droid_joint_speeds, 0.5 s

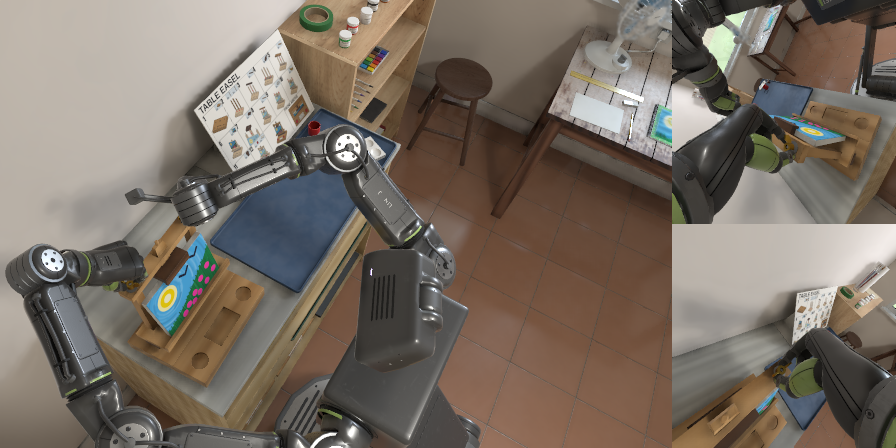R joints 127 9 -107 78 90 -99 122, 549 -51 346, 17 11 -98, 54 -84 0, 4, tips 14 33 124, 16 59 126, 6 45 63, -10 43 56, -22 42 51. L joints 109 28 -85 56 133 -98 -84, 533 136 349, 17 -9 -98, 49 87 0, 4, tips 15 -33 125, 16 -59 125, 6 -45 63, -10 -42 56, -22 -41 51. Torso joints 421. Base. Camera 49 358 1276, 19 -51 -84, -87 -49 10

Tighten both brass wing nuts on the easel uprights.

[0.00, 0.37, 0.18, 0.22, -0.05, 0.52, -1.20, 0.83, 0.002, -0.018, 0.000, -0.003, 0.022, 0.001, 0.000, -0.002, 0.011, 0.000, -0.005, 0.013, -0.002, -0.001, 0.008, 0.29, 0.25, -0.26, 0.54, -0.19, 0.66, 1.24, 0.83, -0.001, 0.020, 0.001, -0.002, -0.020, 0.001, 0.000, 0.002, 0.015, 0.000, 0.003, 0.013, 0.001, 0.005, 0.011, 0.000, 0.000, 0.000, 0.000]
